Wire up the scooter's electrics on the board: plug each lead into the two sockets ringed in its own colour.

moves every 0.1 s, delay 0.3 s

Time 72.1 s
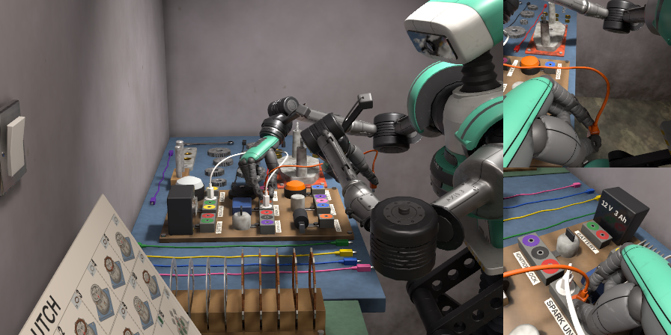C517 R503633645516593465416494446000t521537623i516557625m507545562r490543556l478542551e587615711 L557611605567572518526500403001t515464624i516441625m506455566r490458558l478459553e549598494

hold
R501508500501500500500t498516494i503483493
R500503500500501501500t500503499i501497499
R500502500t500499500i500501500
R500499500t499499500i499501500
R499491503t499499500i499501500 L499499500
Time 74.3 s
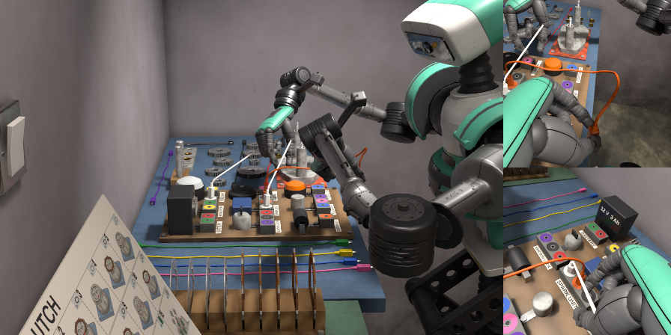C517 R514618657521592467419498442009t513530624i515565625m507543574r490540566l479540562e594609716 L550611607564572527539500408001t515464624i516441625m506455566r490458558l478459553e549596492

R486488487t503491500
R477486478t502492500l500498499
R473485473t502496500l500500498
R474481471t500499500l500501498
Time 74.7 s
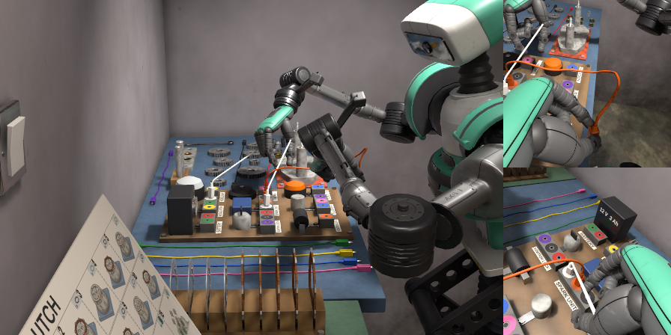C517 R513617656520592467418497442013t514526625i515565625m507544574r490540566l479539562e593609716 L550611607564572527539500408001t515464624i516441625m506455566r490458558l478459553e549596492

R479475470t500503500r500500501l500502499
R487466472t499504500
R493459474t499505500
R498467483t500505500
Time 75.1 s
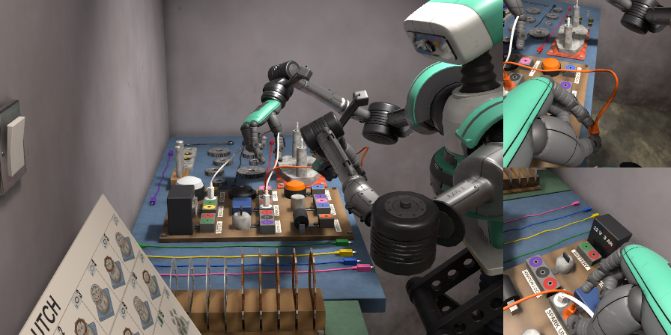C517 R505612648518592466417496444020t516520625i515565625m507544574r490540565l479537560e579609712 L551610608563573527539500408001t515464624i516441625m506455566r490458558l478459553e549596493

R501482493t501505499
hold
R501499500t501502500
hold
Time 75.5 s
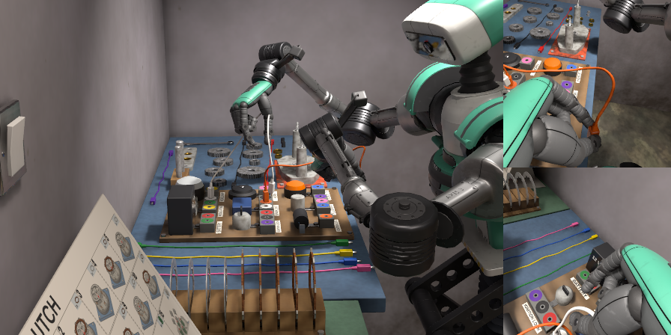C517 R499599637517592466417495444015t515524625i515565625m507544574r490540566l479539560e565606705 L550611608564572527539500408001t515464624i516441625m506455566r490458558l478459553e549596492

hold
hold
Rt500499500
hold
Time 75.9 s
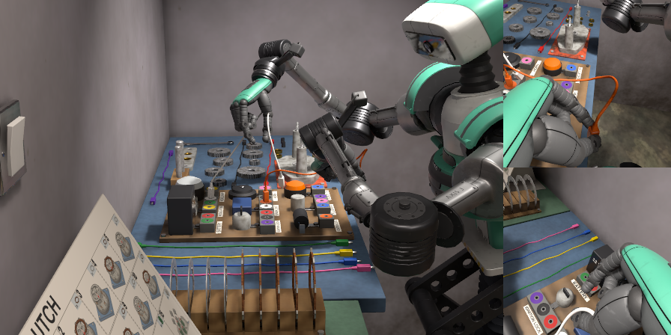C517 R499597637518592465417495444010t515529624i515565625m507544574r490540566l479539560e565606705 L551611608564572527539500408001t515464624i516441625m506455566r490458558l478459553e549596492

R498497500501499500500
R489491501503494498500t500499500
R479484500505489496500t500499500
R472480497504485497500t500499500
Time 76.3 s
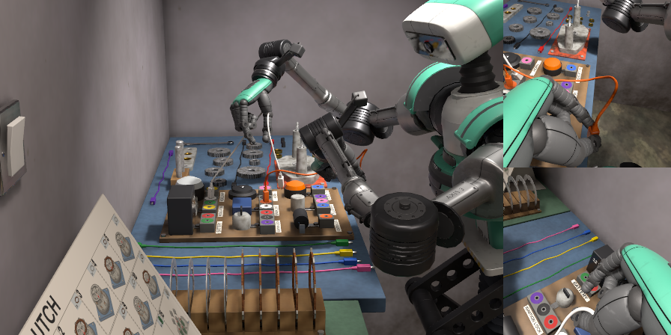C517 R499597636518592465417495444010t515529624i515565625m507544574r490540566l479539560e565606705 L551611608563572527539500408001t515464624i516441625m506455566r490458558l478459553e549596492

R471481493502484499500t500499500 L498499501
R474486491501482500500 L491498506500499501500
R479491488501481501500 L484497511500497501500
R486497486500480501500 L477501515500492501500
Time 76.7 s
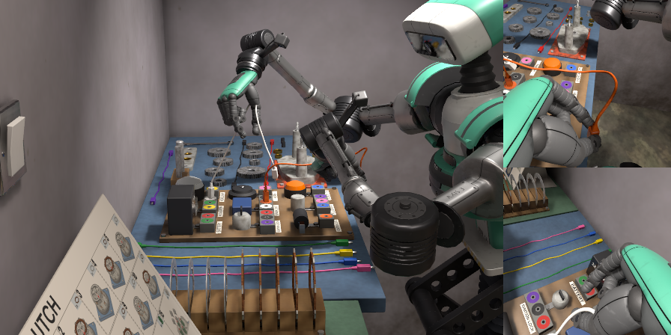C517 R492593637526593472425501434011t515529624i515565625m507544574r490540566l479539560e554601697 L551611608563572527539500408001t515464624i516441625m506455566r490458558l478459553e549596492

R494502486500480501500 L473508517500487501500
R501505488501481501500t501499500e490490485 L474519516499484502500
R504506492501484501500e495491493 L479528512499485502500t501493498i501507498
R504504497500490500500 L487531508499488501500t501492498i501509498m500500499r500499499l500500499
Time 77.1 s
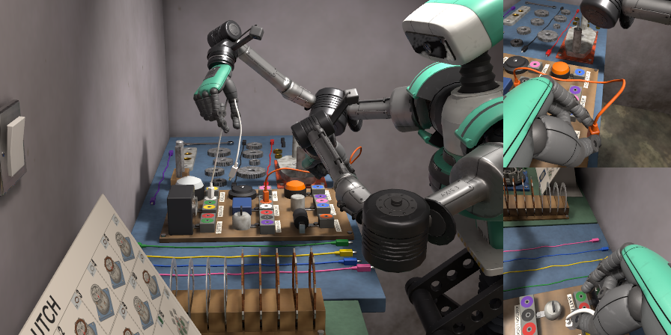C517 R484589633532592480445501416011t515528624i515565625m507544574r490540566l479539560e543594685 L545610612562573530543500410001t515464624i516441625m506455566r490458558l478459553e547596496

L494528504500492501500t501490497i501510497m500500498r500499498
R501500500500500500500t500501500 L499521502500495501500t501489496i501511496l500499498
L500514500500497501500t501493498i501507498
L500507500t501494498i501505498l501500500
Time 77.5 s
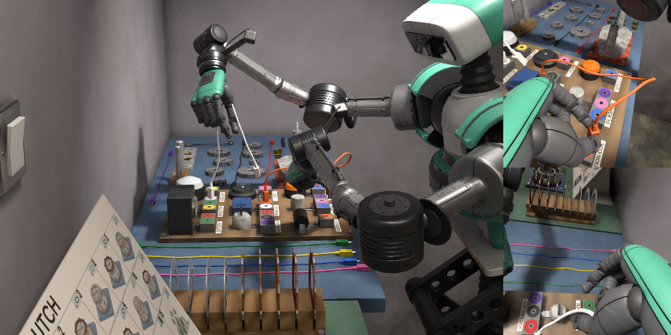C517 R484591630535593487464501407012t515527624i515565625m507544574r490540566l479539560e540591680 L536619617554574539559500419001t515464624i516441625m506455566r490458558l478459553e546597497

Lm500500501r500500501l501501501
Rt499501500 Lm500500502
Ll500500501
hold
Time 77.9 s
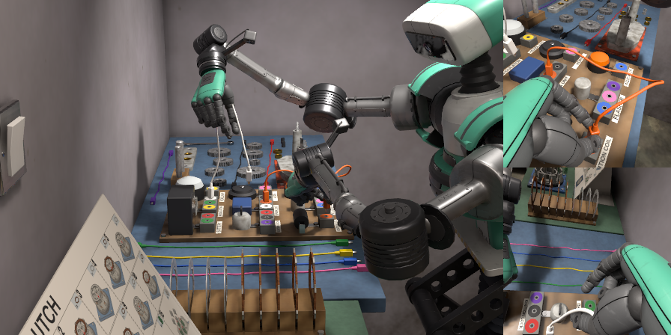C517 R485591630536593488465501406011t516528624i515565625m507544574r490540566l479539560e540591680 L535627618551575542564500423001t515464624i516441625m506455564r490457557l478458551e547600497

hold
hold
L500502499502499499500e502499497
Rt500499500 L500504499503499499500
